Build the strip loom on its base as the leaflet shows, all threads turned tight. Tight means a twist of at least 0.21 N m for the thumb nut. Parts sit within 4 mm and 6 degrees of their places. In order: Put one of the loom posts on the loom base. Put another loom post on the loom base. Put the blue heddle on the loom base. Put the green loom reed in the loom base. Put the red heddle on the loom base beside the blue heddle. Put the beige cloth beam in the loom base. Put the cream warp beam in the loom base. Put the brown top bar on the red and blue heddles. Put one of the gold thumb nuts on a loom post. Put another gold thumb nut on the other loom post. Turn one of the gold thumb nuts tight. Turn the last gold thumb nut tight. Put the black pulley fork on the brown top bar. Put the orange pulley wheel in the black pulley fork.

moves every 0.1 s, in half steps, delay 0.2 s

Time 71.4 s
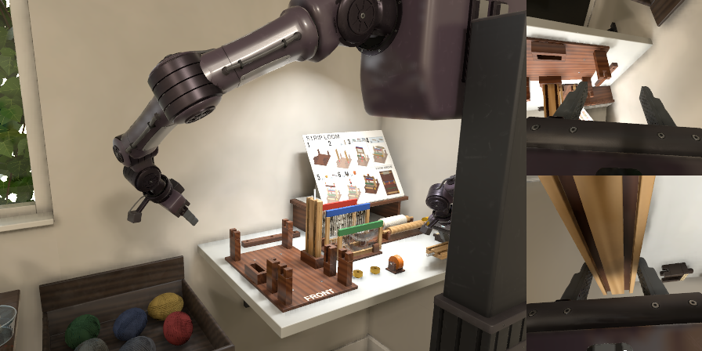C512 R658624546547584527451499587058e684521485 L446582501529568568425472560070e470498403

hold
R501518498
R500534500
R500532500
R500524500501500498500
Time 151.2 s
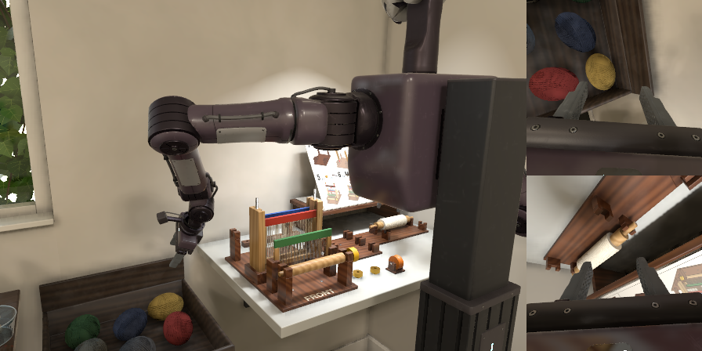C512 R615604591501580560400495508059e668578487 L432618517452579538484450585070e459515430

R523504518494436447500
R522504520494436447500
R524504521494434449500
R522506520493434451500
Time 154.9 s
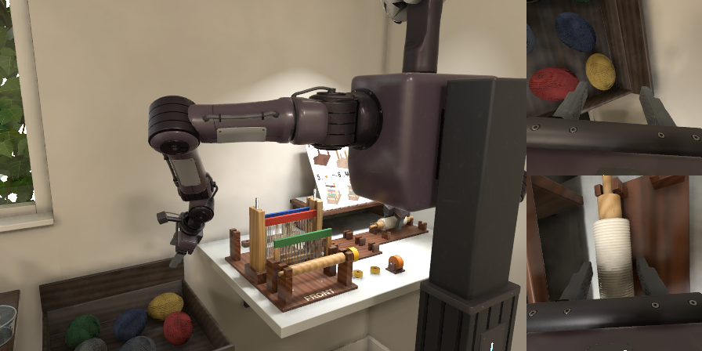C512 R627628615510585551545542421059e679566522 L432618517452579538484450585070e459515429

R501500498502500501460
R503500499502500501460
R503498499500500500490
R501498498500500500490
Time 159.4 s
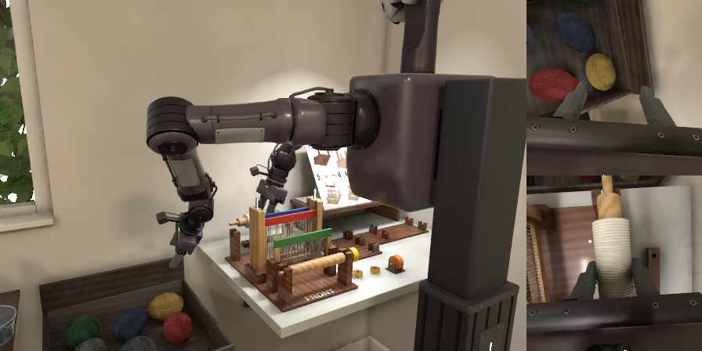C512 R497606553465593490450490586044e593519561 L431618517452579538484450585070e459515429

hold
hold
hold
hold
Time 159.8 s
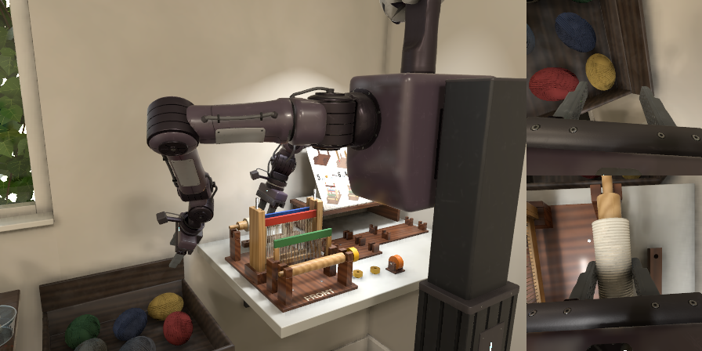C512 R496608553465593490450491586044e592520560 L431619517452579538484450585070e459515429

R504496500
R506496501
hold
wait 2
R504500495501502498500
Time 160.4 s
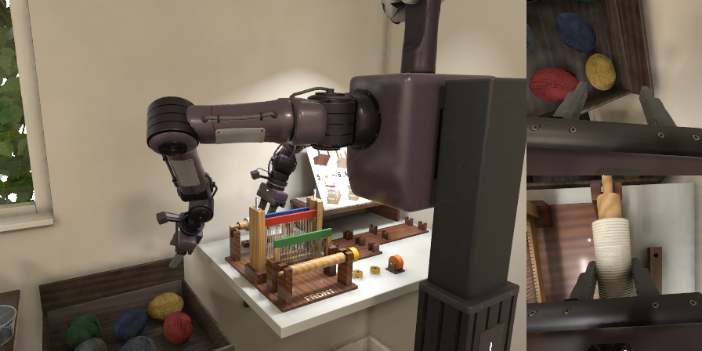C512 R497607553465593490450491586044e593520561 L431619517452579538484450585070e459515429

R503502493
R502504494
R503504499
R503504499
R503504499
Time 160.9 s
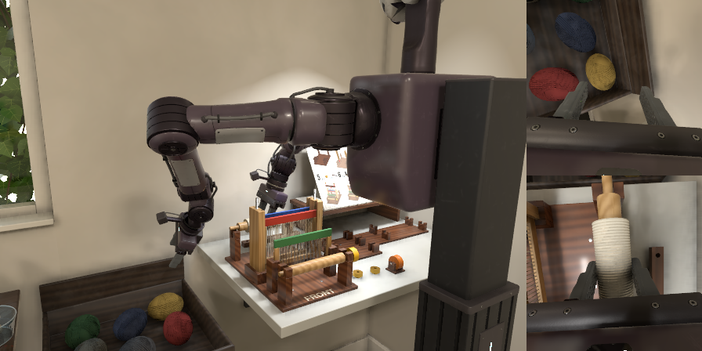C512 R497609552466594491451491587044e592520560 L431619517452579538484450585070e459515429

hold
hold
R503498497
hold
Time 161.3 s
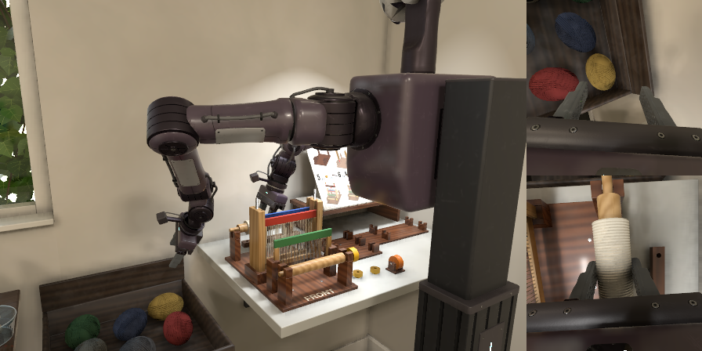C512 R497609552466594491451491586044e592521560 L431619517452579538484450585070e459515429

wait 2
R504512500
R504524500
R503524497
R503514497
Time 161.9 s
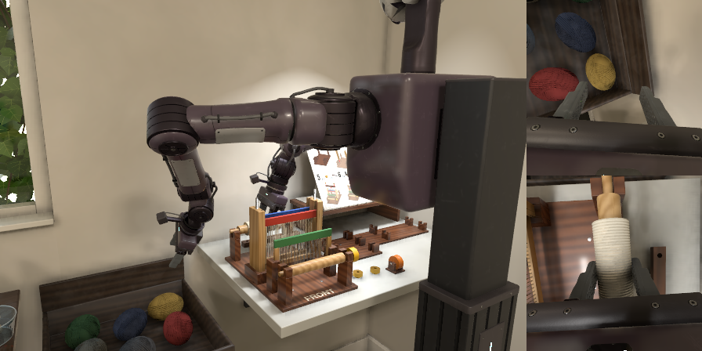C512 R497612553466594491451491586044e592522560 L431619517452579538484450585070e459515429

R503504497
hold
hold
R503500497498500499516 L503498499500500500475
hold
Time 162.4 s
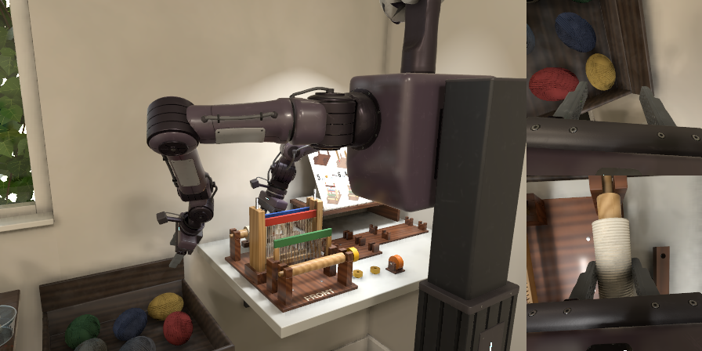C512 R497614552466594491451491586044e591523559 L431619517452579538484450585070e459515429

hold
hold
hold
hold
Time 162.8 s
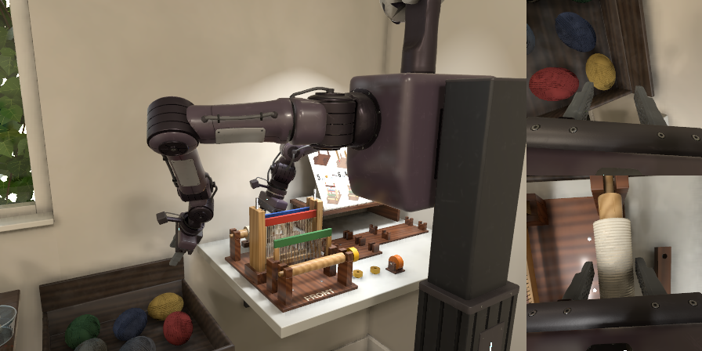C512 R497615552467594490450492586060e591524559 L431619517452579538484450585045e459515429

R506486502 L507480499497506501500
R510464502 L513452499490518502500e504494476
R514446502 L524428500484532502500e509496460
R520440504 L540414502478544501500e508496466
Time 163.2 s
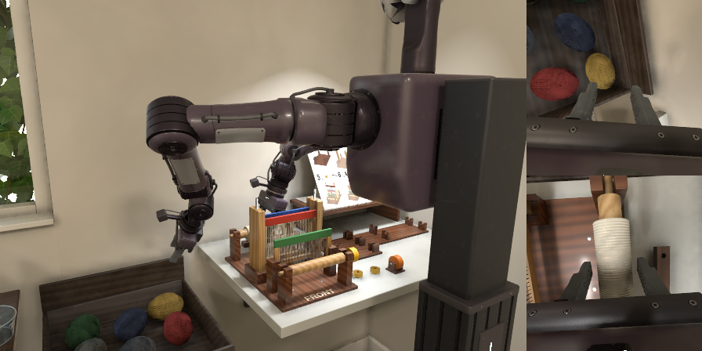C512 R498611553466594490451492587060e592522560 L432614517454580538490453587045e459515426

R528442521 L558414508475552502500e506488487
R543442542501500498500 L573422517474560504500e499480508
R552440555502500496500 L586436528476566505500
R557438555 L592450540479570504500
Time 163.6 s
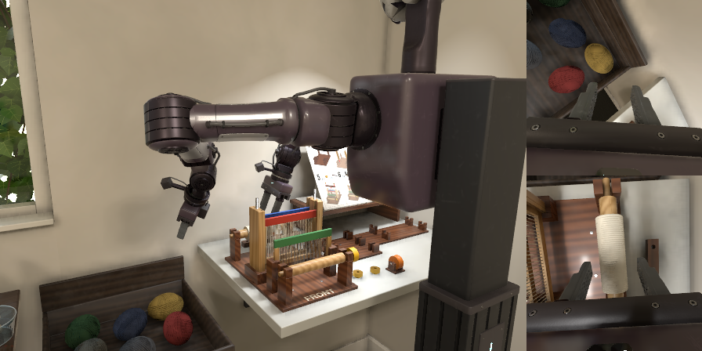C512 R505597559467594491451491587060e599514564 L447594520470587539533471590045e461512420

R558434551499500497500 L592464549480572502500
R560432548 L589476556483574504500
R562432542 L581486564488576503500
R564432539 L575494568490576502500e499478589
